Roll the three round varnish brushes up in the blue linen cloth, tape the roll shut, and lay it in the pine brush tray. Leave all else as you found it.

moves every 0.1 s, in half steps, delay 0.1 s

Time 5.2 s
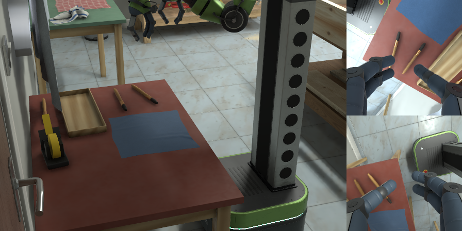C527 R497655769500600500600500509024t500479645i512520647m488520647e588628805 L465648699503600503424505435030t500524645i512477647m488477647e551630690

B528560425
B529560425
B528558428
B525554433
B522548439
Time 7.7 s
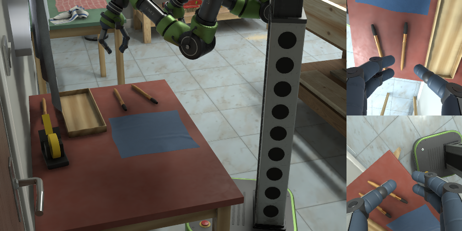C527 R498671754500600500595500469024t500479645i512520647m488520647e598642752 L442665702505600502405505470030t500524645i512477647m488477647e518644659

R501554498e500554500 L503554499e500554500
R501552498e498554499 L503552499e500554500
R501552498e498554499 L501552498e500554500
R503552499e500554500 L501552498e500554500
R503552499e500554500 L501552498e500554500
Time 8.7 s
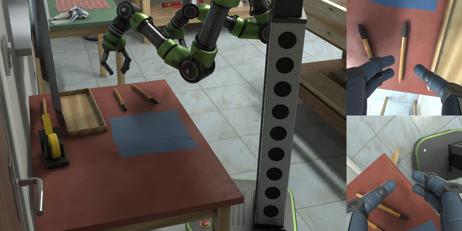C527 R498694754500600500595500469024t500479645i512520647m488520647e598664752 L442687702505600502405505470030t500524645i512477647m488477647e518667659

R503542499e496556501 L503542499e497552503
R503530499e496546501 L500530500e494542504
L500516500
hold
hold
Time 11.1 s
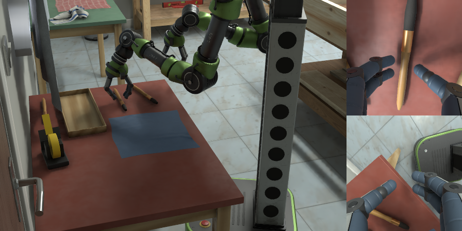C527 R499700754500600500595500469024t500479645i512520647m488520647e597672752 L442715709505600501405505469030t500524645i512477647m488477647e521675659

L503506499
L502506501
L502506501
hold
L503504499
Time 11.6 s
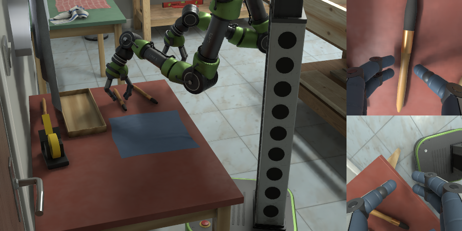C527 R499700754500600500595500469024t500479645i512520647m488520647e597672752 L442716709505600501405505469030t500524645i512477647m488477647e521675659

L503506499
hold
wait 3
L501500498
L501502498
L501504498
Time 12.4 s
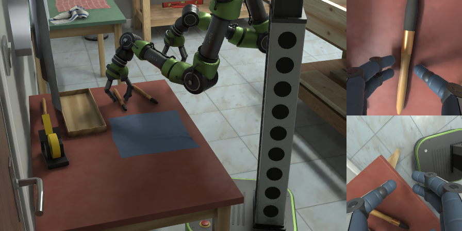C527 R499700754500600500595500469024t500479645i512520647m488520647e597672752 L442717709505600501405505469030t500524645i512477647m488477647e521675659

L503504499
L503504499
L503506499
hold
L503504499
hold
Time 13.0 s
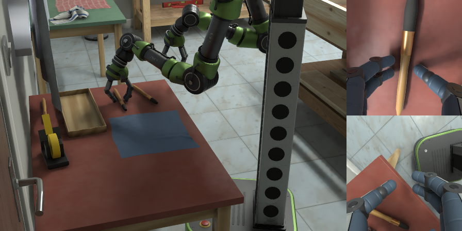C527 R499700754500600500595500469024t500479645i512520647m488520647e597672752 L442718709504600501405504469029t500524645i512477647m488477647e521675659

hold
Lt500496501i500505500m500505500
Lt500496500
Lt500495500i500505500m500505500
Lt500494500i500506500m500506500
Li500505500m500505500
Lt500495500i500505500m500505500
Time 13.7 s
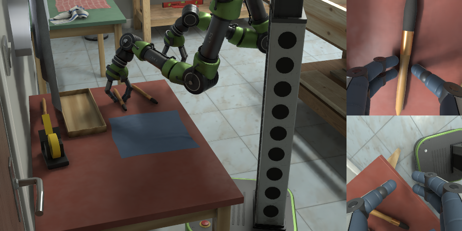C527 R498700754500600500595500469024t500479645i512520647m488520647e597672752 L442718709504600501405504469017t500518646i512485647m488485647e521675659

Lt500495500i500506500m500506500
Lt500495500i500506500m500506500
Lt500497500i500506500m500506500
Lt500497499i500502499m500503499
Lt500492496i500505497m500505497
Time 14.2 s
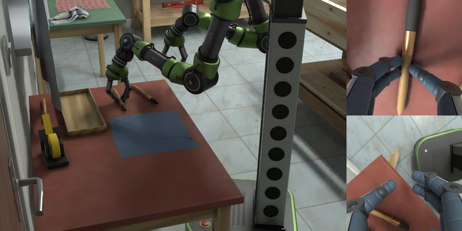C527 R499700754500600500595500469024t500479645i512520647m488520647e597672752 L442718709504600501405504469010t500516646i512489648m488489648e521675659

Lt500487494i500509495m500509495
Lt500486494
hold
Lt500488495m500509496
Li500510496
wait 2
L502486501
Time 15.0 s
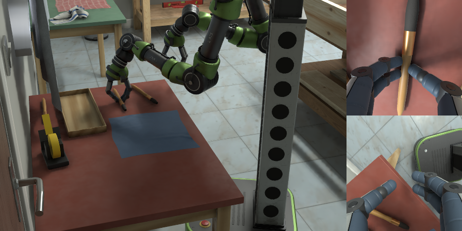C527 R499700754500600500595500469024t500479645i512520647m488520647e597672752 L442718709505600501405505469008t500514645i512489646m488489646e521675659

L503472499
L505442491
L515424476500502500500
L531430445
L546454415500504500500
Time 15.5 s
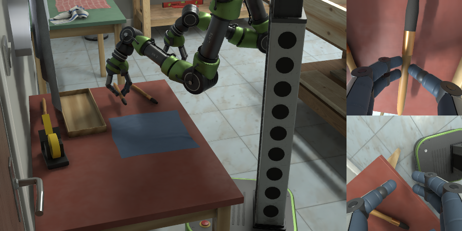C527 R498700754500600500595500469024t500479645i512520647m488520647e597672752 L444708706504600502405505469008t500514645i512489646m488489646e522676658

L559478392
L563492380501504498500
L564500377
L566502377498504499500
L566504377498504499500
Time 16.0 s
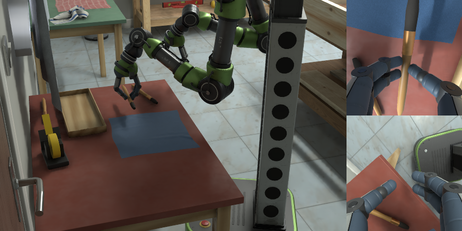C527 R499700754500600500595500469024t500479645i512520647m488520647e597672752 L456706682505600502404505472008t500514645i512489646m488489646e539680644

L565502379
L566502377500504500500
L565502379
L565504379500504500500
L563510385
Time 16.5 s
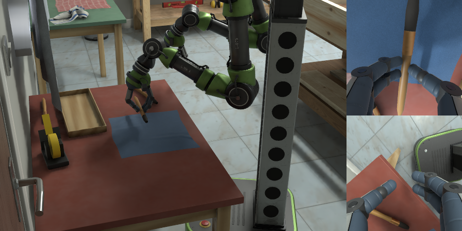C527 R499700754500600500595500469024t500479645i512520647m488520647e597672752 L469706657505600502404506474008t500514645i512489646m488489646e561678635

L554528405498504499500
L541544428
L525554456
L513552477
L505540491
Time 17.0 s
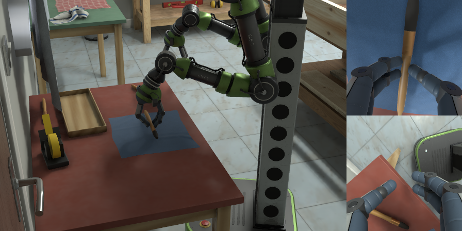C527 R499700754500600500595500469024t500479645i512520647m488520647e597672752 L477714643506600502403506476008t500514645i512489646m488489646e575674638

R500500500 L501526498
L500514500
L500506500t500491497i500508497m500507497
Lt500497499i500503499m500503499
Lt500501500i500499500m500499500
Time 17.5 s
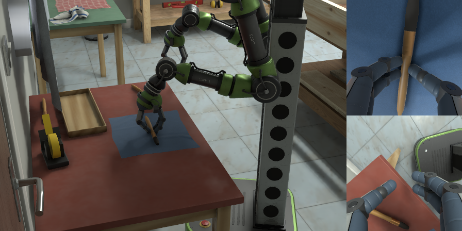C527 R499700754500600500595500469024t500479645i512520647m488520647e597672752 L477718643506600501403506476009t500515645i512489647m488489646e576674638

Lt500502500i500498500m500498500
Lt500503500i500497500m500497500
Lt500504500i500496500m500496500
Lt500505500i500493500m500494500
Lt500502500
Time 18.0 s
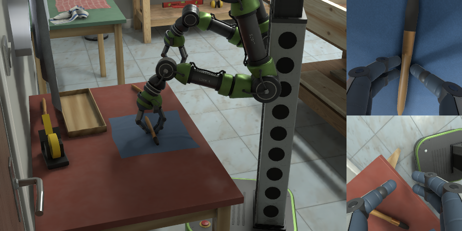C527 R499700754500600500595500469024t500479645i512520647m488520647e597672752 L477718643505600501403506476018t500519645i512484647m488485647e576674638

Li500496500m500496500
hold
hold
hold
Lt500501501
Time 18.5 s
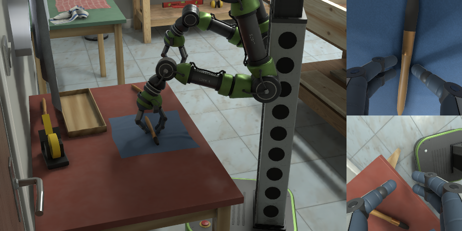C527 R499700754500600500595500469024t500479645i512520647m488520647e597672752 L477718643505600501403506476022t500520645i512481647m488481647e576674638

hold
L500498500
L500484500
L497466501499500502500t500503500i500497500m500497500
L481440510499500504500
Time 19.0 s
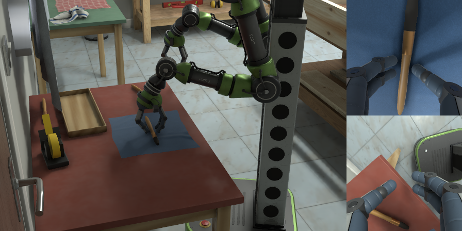C527 R499700754500600500595500469024t500479645i512520647m488520647e597672752 L477716643505600501403505476024t500521646i512480647m488480647e576674638

L460422522498500506500i500498500m500498500
L428430540498500510500
L399450555497500514500
L380470565496500516500
L375480569496500516500
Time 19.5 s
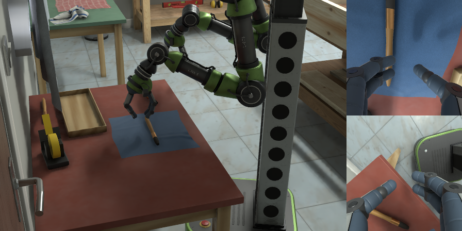C527 R499700754500600500595500469024t500479645i512520647m488520647e597672752 L462704650498600499403498476028t500523646i512478647m488478647e559678637

L372484570496500518500
L372484570496500518500
L372484570496500518500
L374482571498500518500
L374482571497500520500
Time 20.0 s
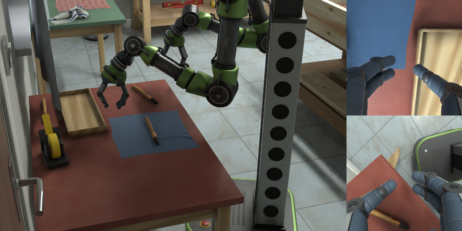C527 R498700754500600500595500469024t500479645i512520647m488520647e597672752 L435701665487599496404486476028t500523646i512478647m488478647e535679644

L375484569497500520500
L373486568495500519500
L375490567496500518500
L387514563496500516500
L406540553499500515500
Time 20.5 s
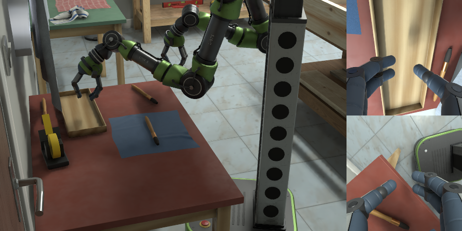C527 R498700754500600500595500469024t500479645i512520647m488520647e597672752 L408699679475596493406474476028t500523646i512478647m488478647e515674654

L439556533
L469554516500502506500
L492536504
L500518500
hold
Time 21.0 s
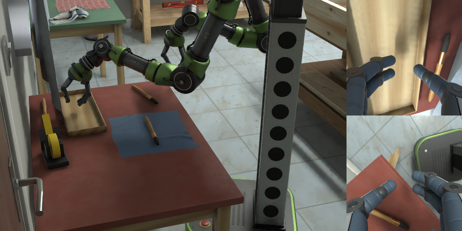C527 R498700754500600500595500469024t500479645i512520647m488520647e597672752 L400708684471595492407470477028t500523646i512478647m488478647e511673656

hold
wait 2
L499498497t500499500i500501500m500501500
L494498498
L491498497
L488500498
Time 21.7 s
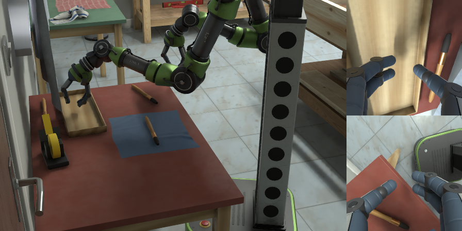C527 R498700754500600500595500469024t500479645i512520647m488520647e597672752 L400708683470595493408470477027t500523646i512479647m488479647e510672656

L486500497501498498500
L486498497
L486498497
L487500495501500498500
L487500495
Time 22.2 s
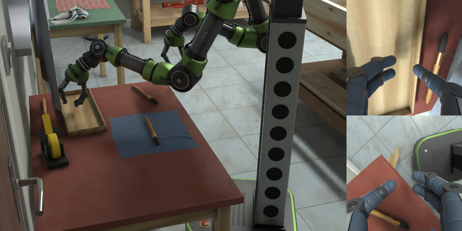C527 R498700754500600500595500469024t500479645i512520647m488520647e597672752 L397709683472596493407471476026t500522646i512479647m488479647e507671657

L487498495
L486498497501500498500
L486498497
L486498497
L486500497
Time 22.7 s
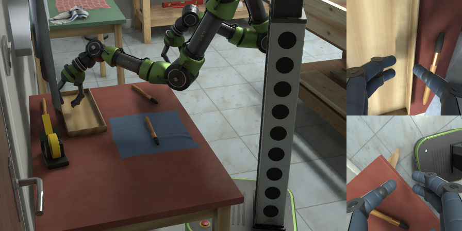C527 R498700754500600500595500469024t500479645i512520647m488520647e597672752 L394709682473596493407472476026t500522646i512479647m488479647e504670657

L486498497501500498500
L486498497
L486498497
L487500495501500498500
L487498495
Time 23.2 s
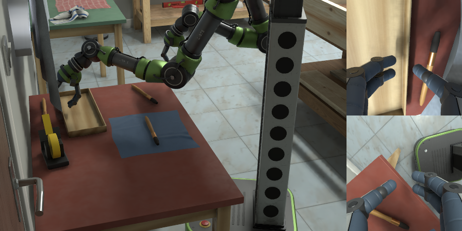C527 R498700754500600500595500469024t500479645i512520647m488520647e597672752 L390709682474596493407473476026t500522646i512479647m488479647e501668658

L487498495
L486500497
L486500497501500498500
L486500497
L486498497
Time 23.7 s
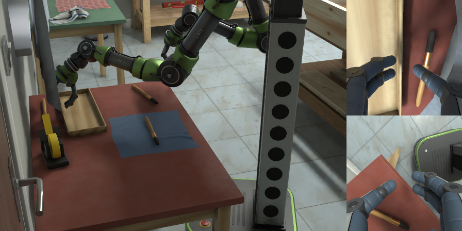C527 R498700754500600500595500469024t500479645i512520647m488520647e597672752 L387709681475597494406474476026t500522646i512479647m488479647e498666658

L488498498501500498500
L488500498
L486498497
L486498497
L491498497
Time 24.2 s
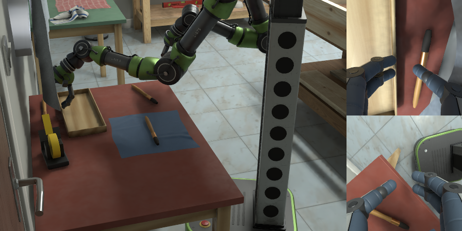C527 R498700754500600500595500469024t500479645i512520647m488520647e597672752 L384709681476597494406475476026t500522646i512479647m488479647e495664659

hold
hold
hold
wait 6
L496500499501498498500
L489500496501498496500
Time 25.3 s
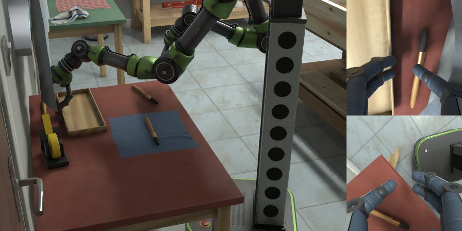C527 R498700754500600500595500469024t500479645i512520647m488520647e597672752 L383709681476597494406475476026t500522646i512479647m488479647e494664659

L475502493502498494500
L464504489503498492500
L456510486503498492500
L455514488503500491500
L464522489503500492500
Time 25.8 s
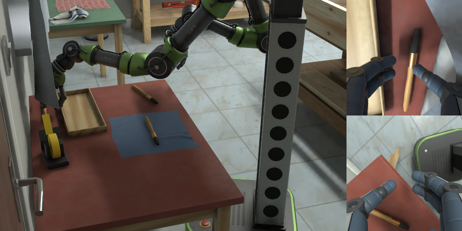C527 R498700754500600500595500469024t500479645i512520647m488520647e597672752 L376711679482598495405481474026t500522646i512479647m488479647e485658660

L473528492503500492500
L485532495502500494500
L492530497502500494500
L497522497
L499514497
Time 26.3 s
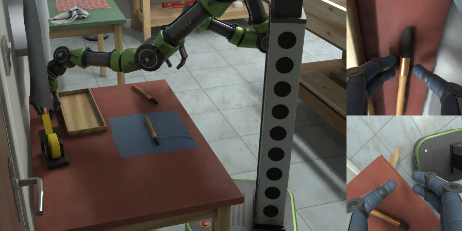C527 R498700754500600500595500469024t500479645i512520647m488520647e597672752 L372717678486599497404486474026t500522646i512479647m488479647e479652660

hold
hold
hold
Lt500496500i500504500m500504500
Lt500495500i500505500m500505500
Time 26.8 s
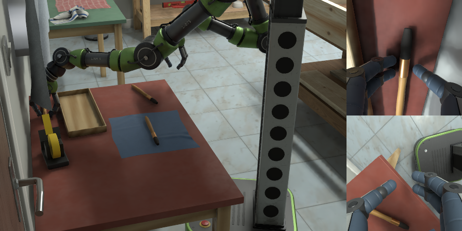C527 R499700754500600500595500469024t500479645i512520647m488520647e597672752 L372718678487599497404486474025t500522646i512480646m488480646e478651660

Lt500495500
Lt500495500i500504500m500504500
Lt500495500i500504500m500504500
Lt500495500i500504500m500504500
Lt500499500i500501501m500501501
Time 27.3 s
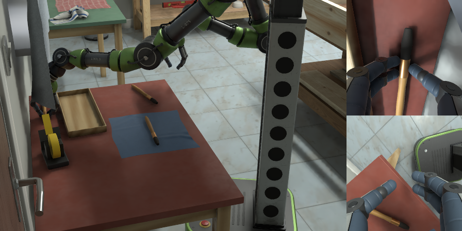C527 R498700754500600500595500469024t500479645i512520647m488520647e597672752 L372718678486599497404486474013t500515646i512486646m488486646e478651660

Lt500494498i500503499m500503499
L503502499t500489495i500508497m500508497
Lt500485494i500511496m500511496
Lt500486494
hold
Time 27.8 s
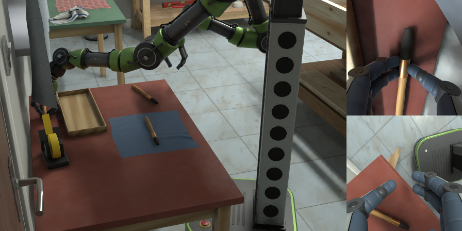C527 R498700754500600500595500469024t500479645i512520647m488520647e597672752 L372718678486599497404486474010t500513645i512486646m488486646e478651660

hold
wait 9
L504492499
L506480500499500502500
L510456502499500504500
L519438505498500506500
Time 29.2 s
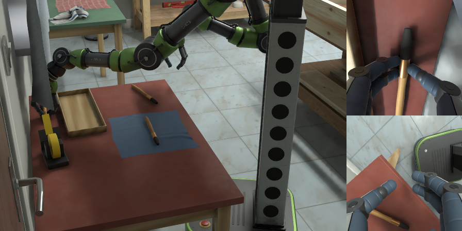C527 R498700754500600500595500469024t500479645i512520647m488520647e597672752 L372717678486599497404486474010t500513645i512486646m488486647e480653660

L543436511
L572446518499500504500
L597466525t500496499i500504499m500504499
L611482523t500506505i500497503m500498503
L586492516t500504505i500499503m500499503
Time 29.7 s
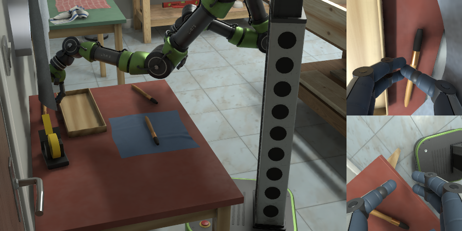C527 R498700754500600500595500469024t500479645i512520647m488520647e597672752 L384706681483598496405482474000t500503641i512494644m488494644e493663659

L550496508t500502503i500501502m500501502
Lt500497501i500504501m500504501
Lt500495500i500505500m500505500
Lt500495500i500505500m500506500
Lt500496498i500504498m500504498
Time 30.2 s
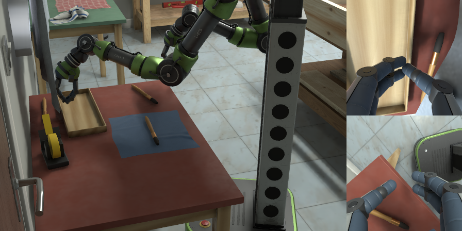C527 R498700754500600500595500469024t500479645i512520647m488520647e597672752 L392706683483598495405482474000t500505646i512495647m488495647e498666658

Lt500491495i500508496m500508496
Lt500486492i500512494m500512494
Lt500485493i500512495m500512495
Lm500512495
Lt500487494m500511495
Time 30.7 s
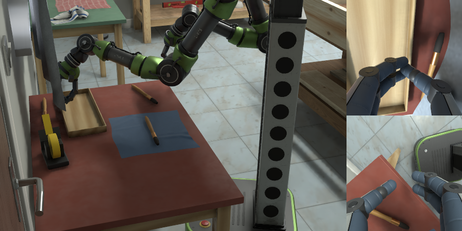C527 R498700754500600500595500469024t500479645i512520647m488520647e597672752 L392706683483598495405483474000t500502645i512497647m488497647e498666659

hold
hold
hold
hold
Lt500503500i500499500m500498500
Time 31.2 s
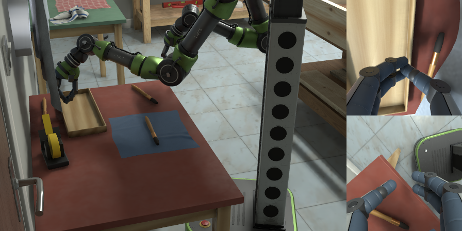C527 R498700754500600500595500469024t500479645i512520647m488520647e597672752 L392706683483598495405483474000t500502645i512497647m488498647e498666659

Li500498500
Lt500503500
Lt500501500
Lt500498499i500501499m500501499
Li500502499m500502499
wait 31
L494500500502500501500t500501500i500499500m500499500
L483502500503502499500t500508500i500492500m500492500
L465506502508502496500t500515500i500485500m500485500
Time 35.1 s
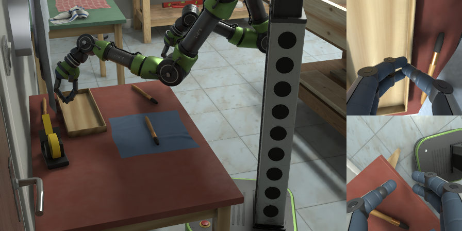C527 R498700754500600500595500469024t500479645i512520647m488520647e597672752 L392706683483598496405483474000t500505645i512496646m488496647e497666659

L450510503511504493500t500516500i500484500m500484500
L437512505514504492500
L433514503514504492500
L432516505514504492500
L437520505512504491500
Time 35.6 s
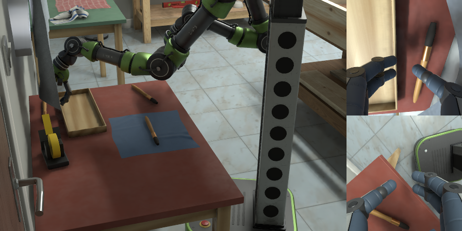C527 R498700754500600500595500469024t500479645i512520647m488520647e597672752 L380708684488599504404490476026t500522645i512479646m488479647e485657659

L445528504512502491500
L458536504510502491500
L471538502507500492500
L482536502505500493500
L491528501502500494500
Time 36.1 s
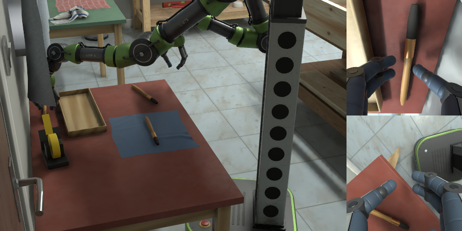C527 R498700754500600500595500469024t500479645i512520647m488520647e597672752 L371715685495599510403498477026t500522645i512479646m488479647e472644661

L497518501
hold
hold
L503504499
Lt500497501i500503501m500504500
